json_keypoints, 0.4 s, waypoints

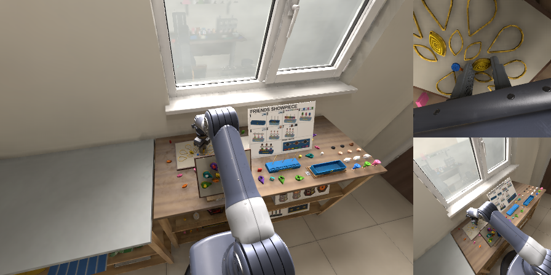R 664 48 31, 0 0 -100, 72 -70 0, 30. Base. Camera 22 139 785, 69 -12 -71, -17 -98 0
{"arm": {"points": [663.4, 48.0, 150.7, 646.1, 65.1, 30.6, 681.8, 30.6, 30.8]}, "base": [0.0, 0.0, 0.000]}

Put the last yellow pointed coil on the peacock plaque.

{"arm": {"points": [663.1, 47.7, 149.8, 640.3, 69.9, 29.7, 686.8, 25.0, 30.0]}}
